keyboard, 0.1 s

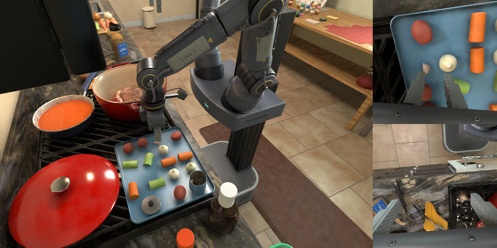R -149 273 1120, 0 100 0, 40 0 -92, 110. L -96 503 494, 0 100 0, 19 0 -98, 29. Base. Camera 575, 0 68 73, 100 0 0

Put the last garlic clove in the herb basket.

L> a4 f2 w4 e2
